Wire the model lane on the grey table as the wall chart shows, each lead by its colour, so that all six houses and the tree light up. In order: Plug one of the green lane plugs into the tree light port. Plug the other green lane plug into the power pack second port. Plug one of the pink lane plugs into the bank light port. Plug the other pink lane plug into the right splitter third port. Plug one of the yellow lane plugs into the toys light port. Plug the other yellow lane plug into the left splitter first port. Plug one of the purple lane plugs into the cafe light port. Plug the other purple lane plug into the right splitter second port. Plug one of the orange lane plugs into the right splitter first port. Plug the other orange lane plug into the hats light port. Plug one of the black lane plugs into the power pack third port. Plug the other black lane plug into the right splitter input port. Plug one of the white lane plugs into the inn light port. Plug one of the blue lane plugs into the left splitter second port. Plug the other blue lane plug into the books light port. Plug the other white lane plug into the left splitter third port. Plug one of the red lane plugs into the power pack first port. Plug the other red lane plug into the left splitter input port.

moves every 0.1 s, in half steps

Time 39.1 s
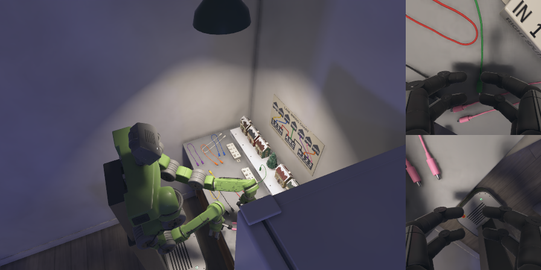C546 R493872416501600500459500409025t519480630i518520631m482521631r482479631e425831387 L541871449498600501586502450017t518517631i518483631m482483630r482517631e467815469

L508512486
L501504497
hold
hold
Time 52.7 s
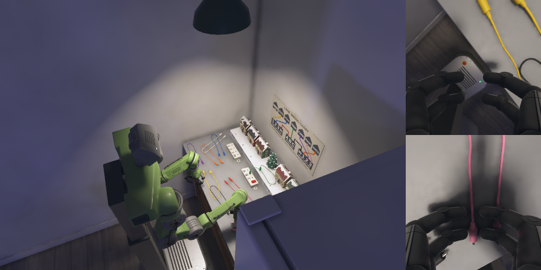C546 R525883432499599485488485402017t519483631i518517630m482517630r482483630e460833404 L459871504500600501594500467025t519521631i518479631m482479631r482521631e389831481

hold
R497500499
hold
Rt499499500
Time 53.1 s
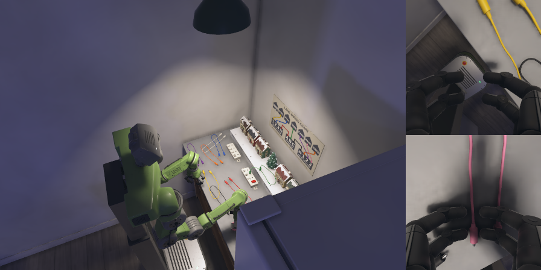C546 R525884432499599485488485402017t519484630i518517630m482517630r482483630e459833404 L459871504500600501594500467025t519521631i518479631m482479631r482521631e389831481

Rt499503500i500498500m500498500r500502500
Rt500505500i500495500m500495500r500504500
hold
Rt500504500i500495500m500495500r500504500
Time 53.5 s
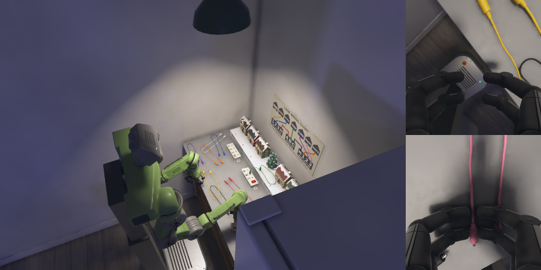C546 R525884432499599485488485402008t518488630i518512630m482513630r482487630e459833404 L459871504500600501594500467025t519521631i518479631m482479631r482521631e389831481

Rt500503500i500495500m500495500r500504500
Rt500503500i500495500m500501500r500499500
Rt500503500i500495500r500499500
Rt500504500i500495500
